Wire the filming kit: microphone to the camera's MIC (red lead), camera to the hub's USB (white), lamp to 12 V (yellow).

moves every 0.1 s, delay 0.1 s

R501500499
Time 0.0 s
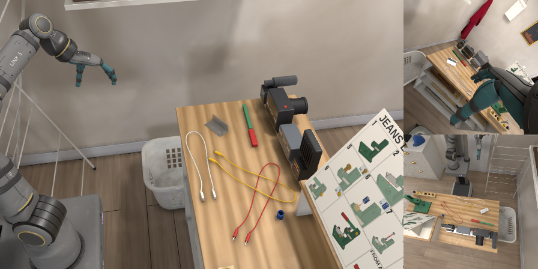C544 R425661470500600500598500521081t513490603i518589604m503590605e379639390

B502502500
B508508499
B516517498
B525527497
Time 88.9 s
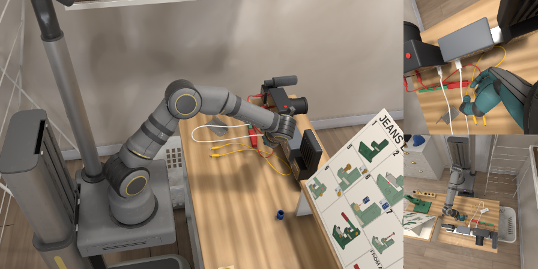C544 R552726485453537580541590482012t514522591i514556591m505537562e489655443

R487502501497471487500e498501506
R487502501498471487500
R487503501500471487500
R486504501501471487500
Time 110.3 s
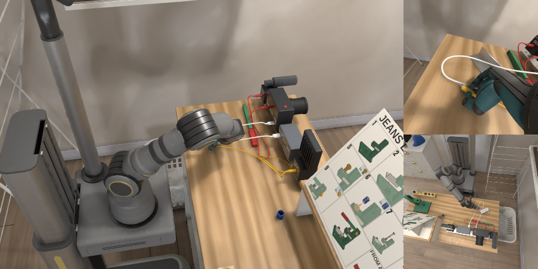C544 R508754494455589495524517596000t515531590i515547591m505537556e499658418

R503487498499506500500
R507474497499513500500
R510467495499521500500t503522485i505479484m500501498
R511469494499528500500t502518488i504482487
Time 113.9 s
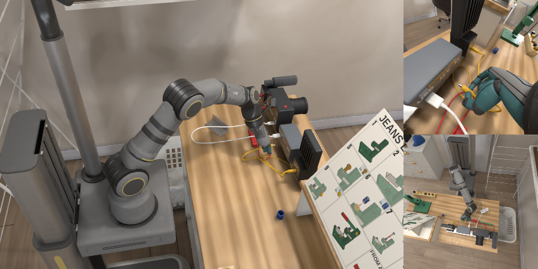C544 R559741482530590531516527405000t515531591i515547592m505538552e489655443

R506499501500499501500i503488492
R511499502500499503500
R516499503500499504500
R516499503500499504500
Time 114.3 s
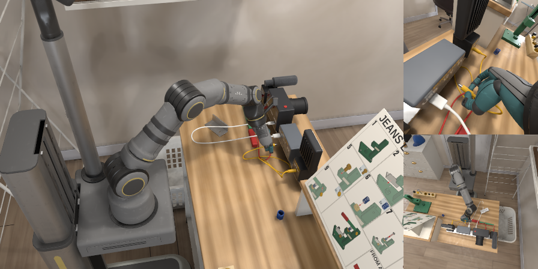C544 R561741482528591531516527405000t515530591i515547592m505538552e490656443

R513499502
R508499501m500500501
hold
hold
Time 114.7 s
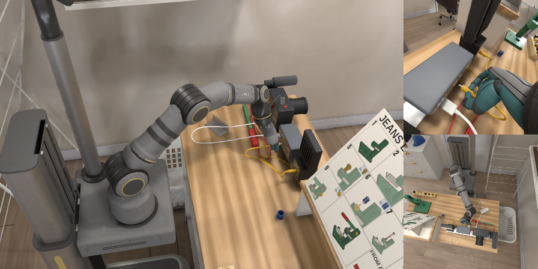C544 R565741483525592531516528405000t515530591i515547592m505538552e494660444

hold
hold
hold
hold
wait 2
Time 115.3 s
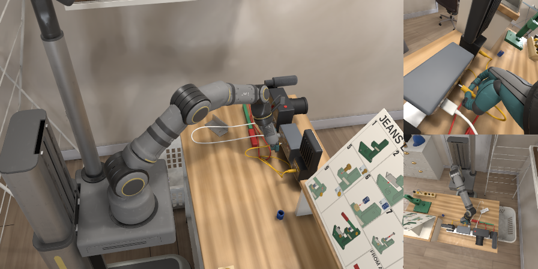C544 R565741483525592531516528405000t515530591i515547592m505538553e494660444

R502500498
R504501498
R504501498
R504500499
hold
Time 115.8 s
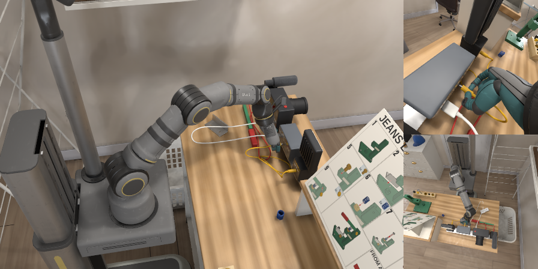C544 R566741483525592531516528405000t515530591i515547592m505538553e494661444

R503499499500500501500
R503498500499501505500t502515492i503486491
R503498500499502508500t501512493i502488493
R504498501499502507500t502515491i503486491
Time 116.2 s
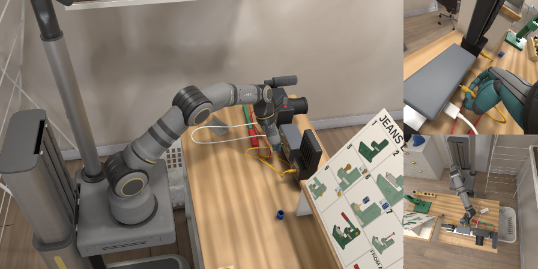C544 R567740483523593530515527405000t515530591i516547592m505538553e495662444

R504499500t502517489i503484488
Rt503519487i503482486
R503500500t504521485i504480484
Rt505523483i505479482
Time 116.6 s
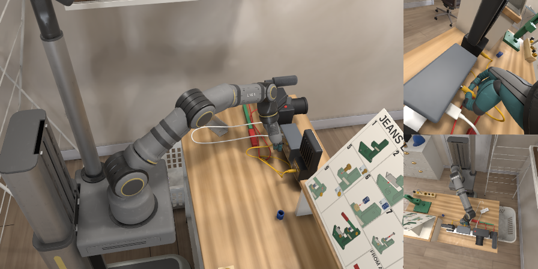C544 R567740483519594529512527405000t514530591i516547592m505538553e497665445

Rt505524482i506478481
hold
Ri506478481
R504499499
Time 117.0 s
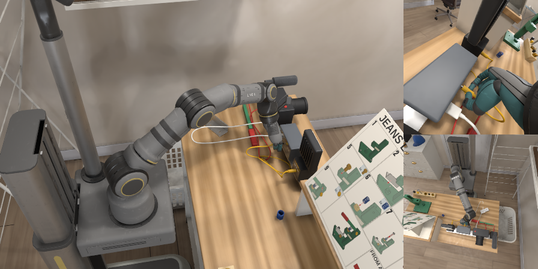C544 R567740484519594529512527405000t514531591i515547592m505538553e497665445

R506499500
R507500500
R508500500
R509500500
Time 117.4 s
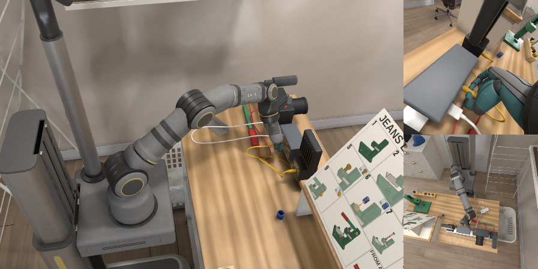C544 R568740484519594529512527405000t514531591i515547592m505538553e497666446

R510500500
hold
hold
hold
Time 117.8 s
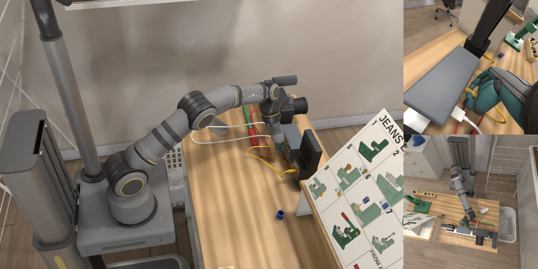C544 R569740484519594529512527405000t513531590i515547592m505538553e498667446

R502499499
R500499499t505518488i505482486
R499500499t501507497i501493497
Rt500499500i500501500
R500500499
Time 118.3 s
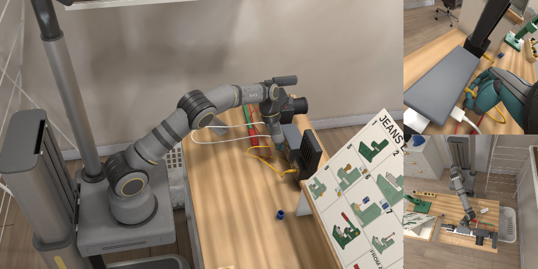C544 R569740484519594529512527405000t514531591i515547593m505538553e498666446

Rt500498500i500502500
Rt500498500i500502500
Rt500494500i499506499m500500501
Rt500491500i499508499m500499505
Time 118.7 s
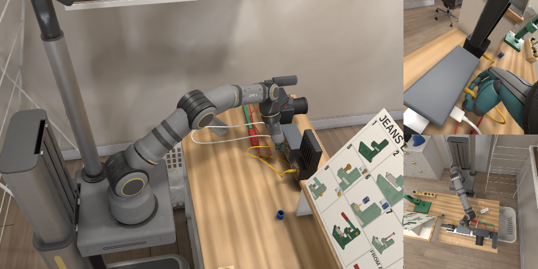C544 R569740484519594529512527405004t513528591i515550593m505538553e498666446

Rt500494499i499505499m500498506
Rt501498500m500499506
R499497499t501501500m500500505
R495489498
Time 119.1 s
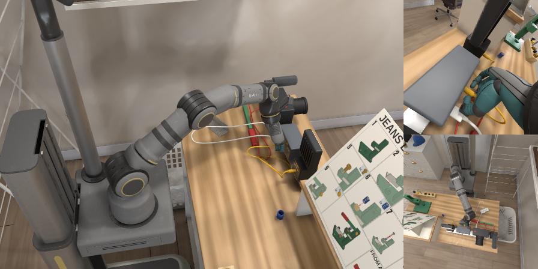C544 R569740484519594529512527405012t514522590i514556592m505536559e498666446

R488479497
R473472495
R459470493
R450472491
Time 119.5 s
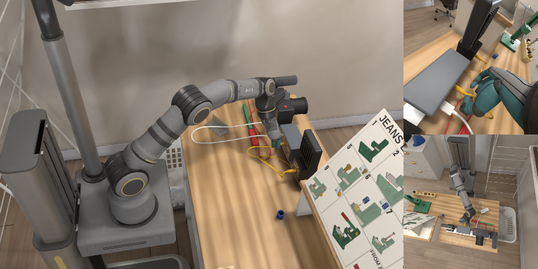C544 R563733483519594530512528405012t514522591i514556592m505536562e494661444

R452476491
R468485493
R485493496
hold
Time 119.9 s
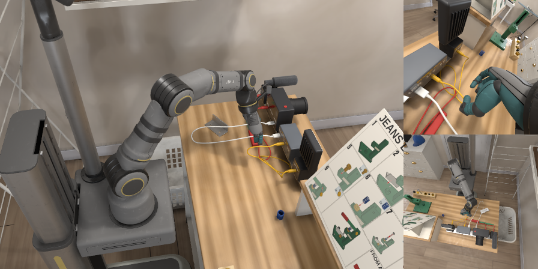C544 R548726480519593530513528405012t514522591i514556592m505536562e483648438

hold
hold
R489490498
R477479496
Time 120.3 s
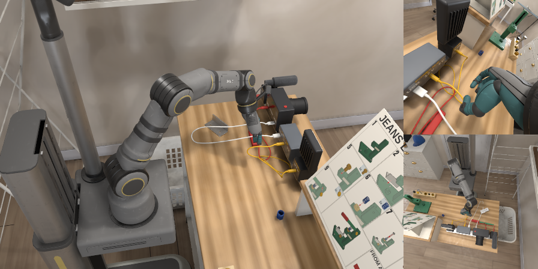C544 R548726480519594529512528405012t514522591i514556592m505536562e482647438

R465467494
R459462492
R459462492
R462465493
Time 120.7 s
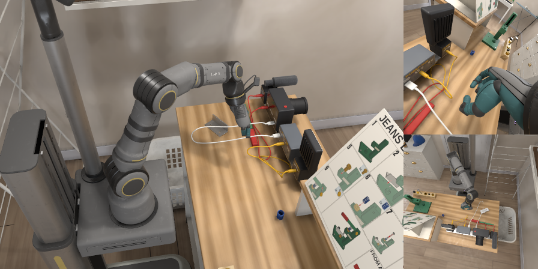C544 R536715478519593530512528405012t514522591i514556592m505536562e473641434

R470472495
R478479496
R487488497
hold
